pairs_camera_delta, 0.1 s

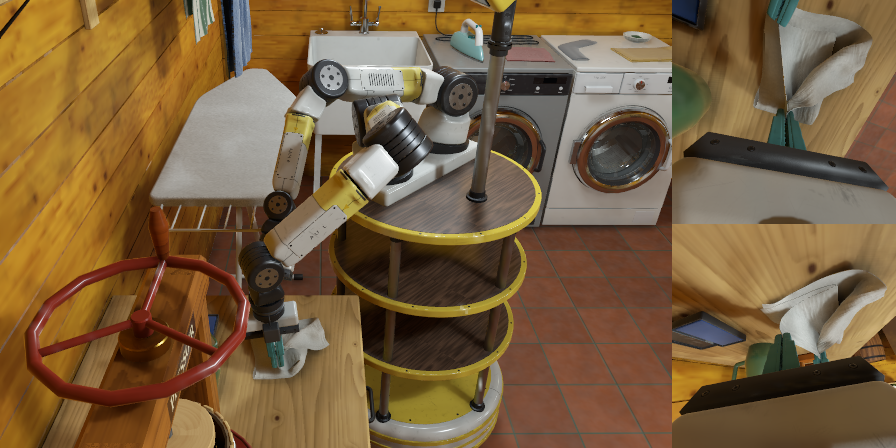R -177 214 1408, -17 96 -23, 98 14 -10, 1. L -125 290 1307, 6 80 59, 99 -13 8, 2. Camera 986, 1 -85 -53

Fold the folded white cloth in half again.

R: position x=-8 y=+7 z=+11 rotation rx=+0.5 ry=+0.0 rz=+2.1 grip=-1 | L: position x=-1 y=+6 z=+0 rotation rx=-0.3 ry=-0.5 rz=+0.8 grip=+1
